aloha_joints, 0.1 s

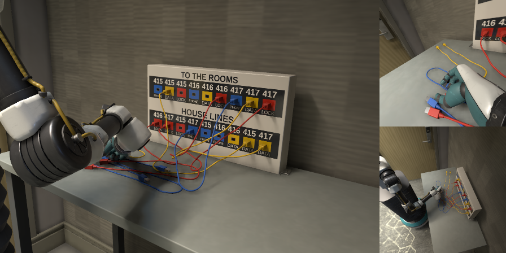R joints -8 30 101 75 -51 6, 412 -216 865, -1 76 -65, 100 2 0, 15, tips 15 26 124, 16 68 125, 7 44 74, -10 40 66, -21 39 59. Torso joints 438. Base. Camera -436 -649 1219, 95 16 -26, 18 -98 3
[-0.135, 0.515, 1.766, 1.308, -0.886, 0.098, 0.16, 0.015, 0.026, 0.124, 0.016, 0.068, 0.125, 0.007, 0.044, 0.074, -0.010, 0.040, 0.066, -0.021, 0.039, 0.059, 0.438, 0.000, 0.000, 0.000]

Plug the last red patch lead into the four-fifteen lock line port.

[-0.133, 0.545, 1.744, 1.348, -0.879, 0.080, 0.16, 0.015, 0.026, 0.124, 0.015, 0.067, 0.125, 0.006, 0.044, 0.074, -0.010, 0.040, 0.066, -0.021, 0.039, 0.060, 0.438, 0.000, 0.000, 0.000]
